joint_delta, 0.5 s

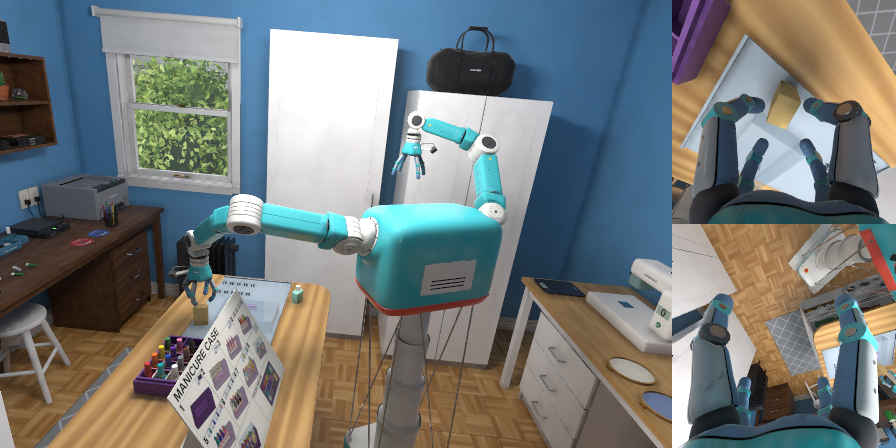R joints 131 53 -87 83 -48 104 151, 394 -141 523, 0 0 -100, 0 100 0, 126, tips 0 -73 123, 72 0 123, 0 72 123, -72 0 123. L joints 33 107 -72 82 -64 56 40, 273 705 112, -1 1 -100, 48 88 0, 59, tips 0 36 123, 36 0 123, 0 -36 123, -36 0 123. Torso joints 564. Base. Camera -978 748 824, 87 -37 -33, -36 -93 8

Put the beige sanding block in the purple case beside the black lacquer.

L481469490484496467504501t500500500i500500500m500500500r500500500 B500500500
